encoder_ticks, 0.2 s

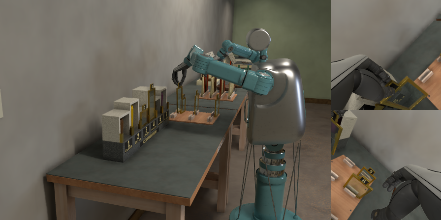R joints 145 81 -107 128 84 -82 48, 444 -336 264, 0 0 -100, 100 -1 0, 56, tips 14 11 124, 21 82 126, 4 82 126. L joints 117 4 -89 78 70 -83 70, 580 -52 247, 0 0 -100, -100 9 0, 2, tips 15 -39 124, 22 -56 125, 4 -56 125. Torso joints 235. Base. Camera 2 1971 612, 30 -92 -25, -95 -32 1
3696,2965,831,3505,3008,1116,2599,56,14,11,124,21,82,126,4,82,126,3376,2094,1040,2936,2847,1109,2850,2,15,-39,124,22,-56,125,4,-56,125,235,0,0,2048

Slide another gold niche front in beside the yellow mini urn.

3696,2964,831,3506,3008,1116,2600,56,15,11,124,21,82,126,4,83,126,3377,2103,1042,2944,2848,1108,2848,1,17,-55,118,20,-46,121,4,-49,122,235,0,0,2048
